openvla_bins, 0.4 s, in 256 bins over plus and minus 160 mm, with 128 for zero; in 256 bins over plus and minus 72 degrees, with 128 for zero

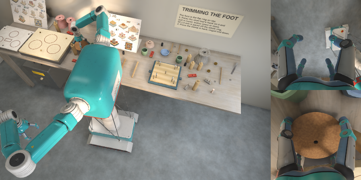R -524 -437 1698, 0 52 85, -97 20 -12, 126, tips 0 -77 121, 78 0 121, 0 77 121, -78 0 121. L -667 256 1096, 0 52 85, -41 -78 48, 90, tips 0 52 123, 51 0 123, 0 -52 123, -52 0 123. Base. Camera 1256, 0 -52 -86

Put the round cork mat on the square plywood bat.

128 128 128 128 128 128 245 128 130 129 123 128 130 128 123 130 133 128 130 128 128 128 128 128 128 183 128 128 128 128 128 128 128 128 128 128 128 128 128 128 128
